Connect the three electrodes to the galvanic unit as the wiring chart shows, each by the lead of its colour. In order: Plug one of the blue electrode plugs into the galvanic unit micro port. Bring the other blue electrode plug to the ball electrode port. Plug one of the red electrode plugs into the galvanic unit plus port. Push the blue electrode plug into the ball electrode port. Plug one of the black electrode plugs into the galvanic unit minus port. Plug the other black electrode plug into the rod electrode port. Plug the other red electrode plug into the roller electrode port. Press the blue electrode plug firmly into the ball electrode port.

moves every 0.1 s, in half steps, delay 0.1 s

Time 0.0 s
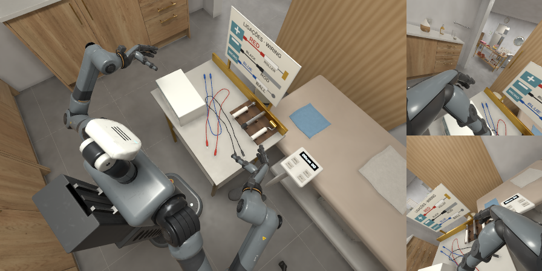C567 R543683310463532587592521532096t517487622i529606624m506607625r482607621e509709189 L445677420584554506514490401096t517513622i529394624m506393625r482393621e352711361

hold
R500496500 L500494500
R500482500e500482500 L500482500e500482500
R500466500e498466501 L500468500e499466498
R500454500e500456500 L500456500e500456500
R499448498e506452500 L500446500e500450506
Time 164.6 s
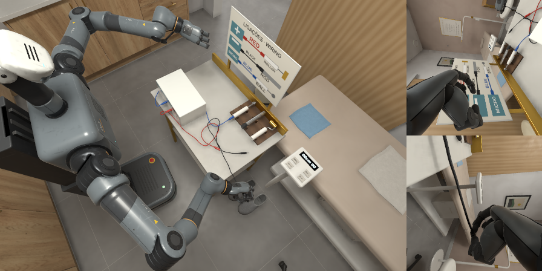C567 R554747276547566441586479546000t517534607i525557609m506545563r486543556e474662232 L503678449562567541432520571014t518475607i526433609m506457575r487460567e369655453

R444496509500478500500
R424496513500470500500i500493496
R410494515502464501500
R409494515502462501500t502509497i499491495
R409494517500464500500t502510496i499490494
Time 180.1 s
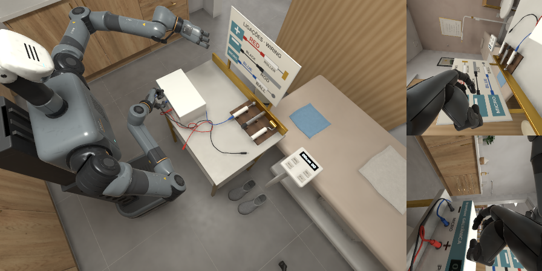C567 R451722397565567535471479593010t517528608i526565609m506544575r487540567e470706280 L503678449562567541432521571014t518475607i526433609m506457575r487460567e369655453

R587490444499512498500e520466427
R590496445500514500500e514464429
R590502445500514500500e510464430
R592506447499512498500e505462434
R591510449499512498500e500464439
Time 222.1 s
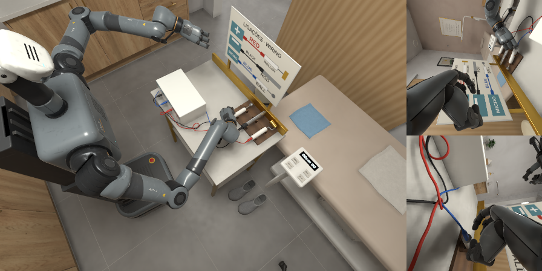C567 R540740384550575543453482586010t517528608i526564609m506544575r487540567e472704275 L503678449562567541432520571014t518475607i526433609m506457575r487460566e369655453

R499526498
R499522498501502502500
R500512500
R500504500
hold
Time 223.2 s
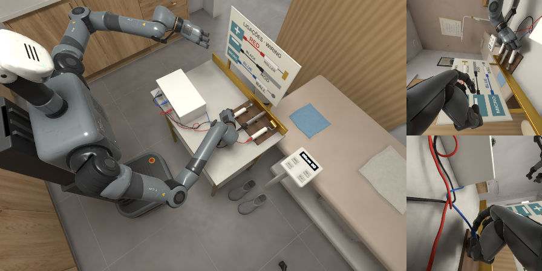C567 R540745384550575543454481587003t517532608i525559609m506544575r487540567e471705276 L503678449562567541432520571014t518475607i526433609m506457575r487460567e369655453

Rt500502500i499494500
Rt501501499i500497498
Rt501507496i499493495m500500497r500500498
Rt502513493i499489491r500500497
Rt502514493i499488492m500500497
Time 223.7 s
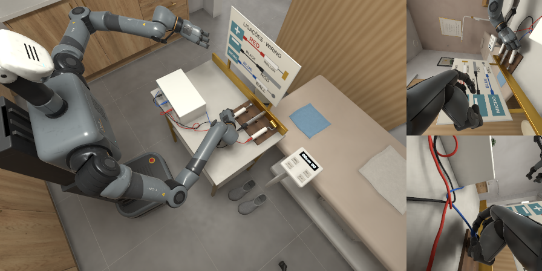C567 R540745384550575543454481587000t517533607i525555609m506544574r487540566e471705276 L503678449562567541432520571014t518475607i526433609m506457575r487460567e369655453

Rt503515493i499486491m500500497r500500497
Rm500500497r500500497
Rt504514494m500500497
Rm500500497r500500497
hold
R498502501503500497500i499485490m500500497r500500497
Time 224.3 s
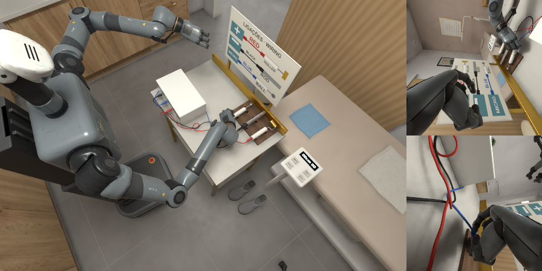C567 R540745384550575543454481587000t516534607i525555609m506544569r487540561e471705276 L503678449562567541432520571014t518475607i526433609m506457575r487460566e369655453

R496506501506502492500
R496510501509504487500m500500497r500501498
R497512503508506485500
R497508503507506488500
R499506502506504492500m500501499r500501499
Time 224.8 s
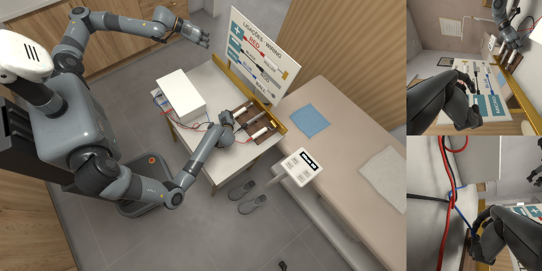C567 R539746384557568545455480587000t516534607i525555610m506544565r487541558e467708274 L503678449562567541432520571014t518475607i526433609m506457575r487460567e369655453

R502504501
R505502503
R508500506
R509498508499500502500
R509498508497500505500
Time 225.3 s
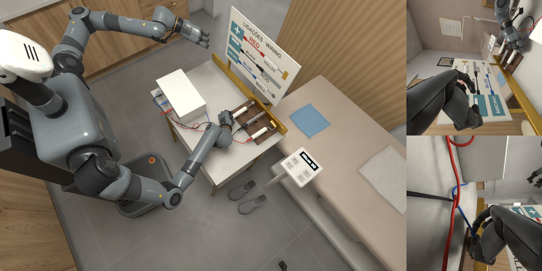C567 R540747385561565546456480587000t516534607i525555610m506545564r487542557e466709275 L503678449562567541432520571014t518475607i526433609m506457575r487460567e369655453

R508500506497500505500
R506500505
R505500503
hold
hold
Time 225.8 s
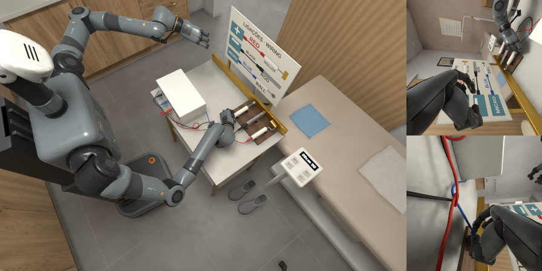C567 R542746386559567545456480588000t516534607i525555610m506545564r487542557e468707277 L503678449562567541432520571014t518475607i526433609m506457575r487460566e369655453

Rt502507497i499492495
Rt500501500i500499500
Rt500499500i500501500
Rt500498500i500502500
R502500501t500497500i500502500
Rt500497500i500503500
Rt501491501i501511499m500499504r500499504
Rt501493501i501509499m500499507r500499505
Rt502497501m500498508r500499505
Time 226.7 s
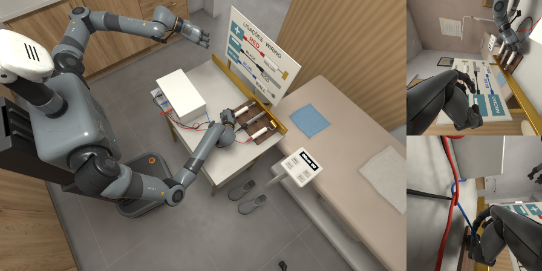C567 R542746387559567545456480588007t515529607i525560610m506545564r487542557e468707277 L503678449562567541432520571014t518475607i526433609m506457575r487460567e369655453

Rt501501500i500501500m500500506r500499506
R500492500m500500504
R498476499m500501503r500500504
R494458495r500500502
R492444494
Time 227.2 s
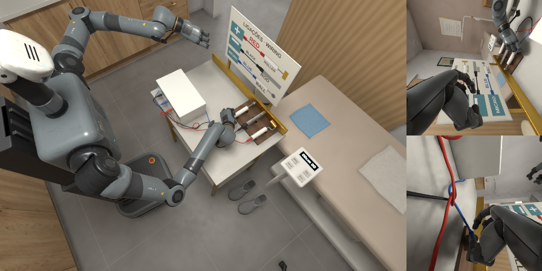C567 R542744387559567545456480588012t517526607i526566609m506543574r487540566e468707276 L503678449562567541432520571014t518475607i526433609m506457575r487460567e369655453

R485436479
R474432458502504499500
R467442433502508499500
R460458416500510500500e450514425
R459470406500512500500e439514424
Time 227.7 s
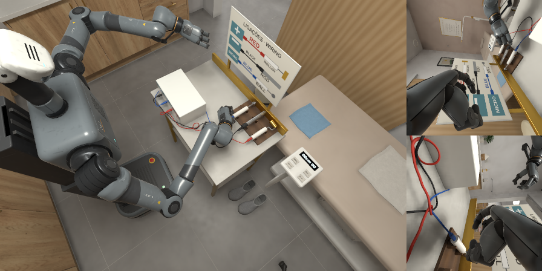C567 R536728378560567544459479589012t517527607i526566609m506544575r487540567e465708265 L503678449562567541432520571014t518475607i526433609m506457575r487460567e369655453

R458476404500514500500
R459480406500514500500 L500500500
R461480407500512500500
R467482420500510500500
R477488444500508500500
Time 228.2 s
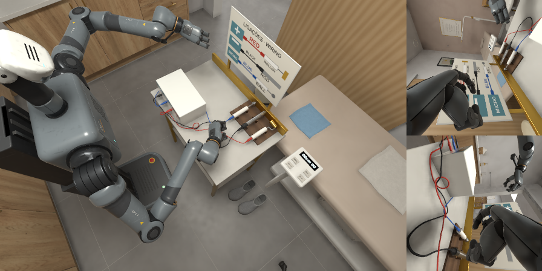C567 R525721352565567537469479593012t517527607i526566609m506544575r487540567e448708244 L503678449562567541432521571014t518475607i526433609m506457575r487460567e369655453

R486494469
hold
hold
hold
hold
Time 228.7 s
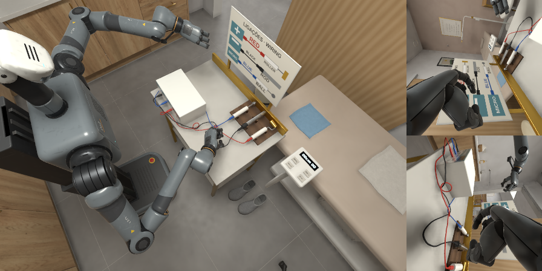C567 R522719344566566535472479594012t517527607i526566609m506544575r487540567e442707238 L503678449562567541432520571014t518475607i526433609m506457575r487460566e369655453

R499500498
hold
hold
hold
hold
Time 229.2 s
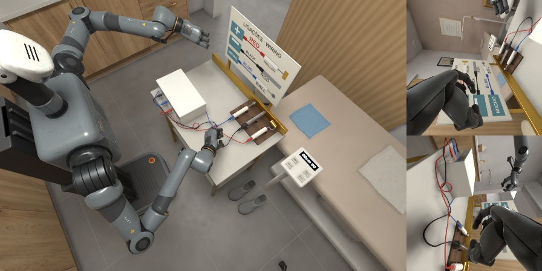C567 R522719344566567535472479594012t517527607i526566609m506544575r487540567e442706238 L503678449562567541432520571014t518475607i526433609m506457575r487460567e369655453

hold
hold
hold
hold
hold
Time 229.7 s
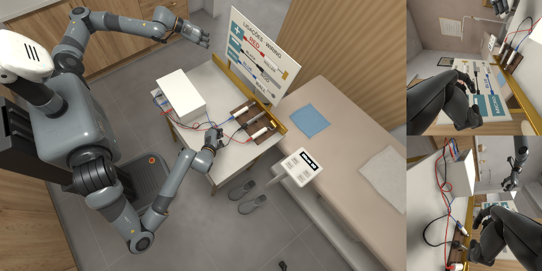C567 R522720344566567535472479594012t517527607i526566609m506544575r487540567e442706238 L503678449562567541432520571014t518475607i526433609m506457575r487460567e369655453

done
